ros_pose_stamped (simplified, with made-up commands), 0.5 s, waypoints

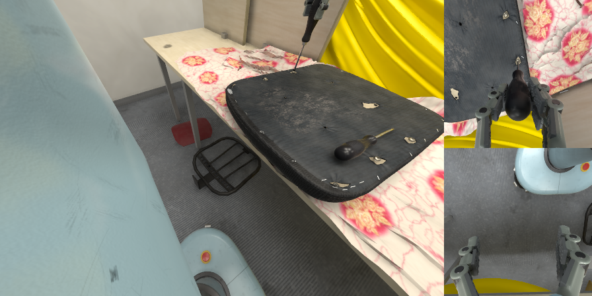R 216 -242 718, 0 0 -100, 0 100 0, 104. L 674 400 982, 3 0 -100, 44 90 2, 32. Camera 116 63 1078, 35 52 -78, 83 -55 0
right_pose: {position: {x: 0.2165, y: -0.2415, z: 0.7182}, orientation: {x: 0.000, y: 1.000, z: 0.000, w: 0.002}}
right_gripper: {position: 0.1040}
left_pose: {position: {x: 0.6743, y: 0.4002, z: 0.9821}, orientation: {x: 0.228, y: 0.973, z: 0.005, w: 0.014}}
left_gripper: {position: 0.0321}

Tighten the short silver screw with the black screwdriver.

right_pose: {position: {x: 0.2167, y: -0.2414, z: 0.7182}, orientation: {x: 0.000, y: 1.000, z: 0.000, w: 0.001}}
left_pose: {position: {x: 0.6746, y: 0.3992, z: 0.9791}, orientation: {x: 0.384, y: 0.923, z: 0.007, w: 0.011}}
left_gripper: {position: 0.0233}
